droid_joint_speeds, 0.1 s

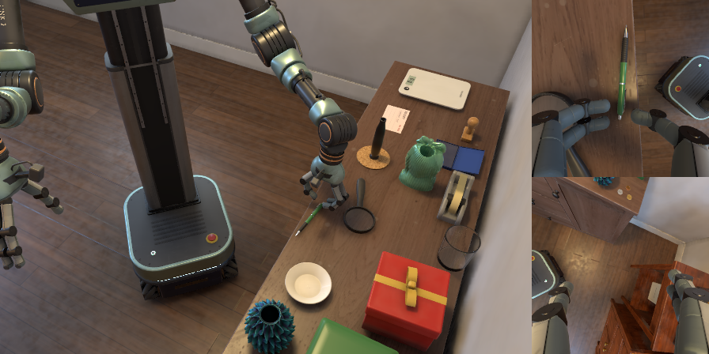R joints 38 6 88 15 -105 26, 645 -242 303, 34 14 -93, 88 -40 26, 126, tips 0 -75 146, 12 74 147, -12 74 147. L joints 20 20 63 27 -80 27, 530 379 30, 9 -13 -99, -80 -60 0, 25, tips 0 21 129, 12 -20 130, -12 -21 130. Torso joints 847. Camera 1225 7 964, -65 20 -73, 30 95 0

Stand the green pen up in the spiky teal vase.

[0.00, 0.00, 0.00, 0.00, 0.00, 0.00, 0.00, 0.000, 0.000, 0.000, 0.000, 0.000, 0.000, 0.000, 0.000, 0.000, 0.09, -0.06, -0.38, -0.04, 0.26, -0.13, 0.80, 0.000, 0.000, 0.000, 0.000, 0.000, 0.000, 0.000, 0.000, 0.000, 0.000]
